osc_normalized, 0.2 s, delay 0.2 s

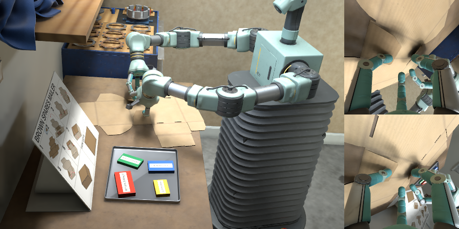R 623 -74 910, 0 65 -76, 0 76 65, 50, tips 0 -33 147, 28 17 147, -28 16 146. L 622 10 911, -1 -66 -75, 87 -38 32, 48, tips 0 33 147, 27 -16 147, -28 -16 147. Base. Camera 922 1488 1787, -24 -82 -52, -97 23 8

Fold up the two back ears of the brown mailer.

[-0.010, -0.121, 0.175, 0.000, 0.000, 0.000, 0.25, 0.000, 0.000, 0.000, 0.000, 0.000, 0.000, 0.000, 0.000, 0.000, -0.001, 0.120, 0.174, 0.000, 0.000, 0.000, 0.27, 0.000, 0.000, 0.000, 0.000, 0.000, 0.000, 0.000, 0.000, 0.000, 0.000, 0.000, 0.000]
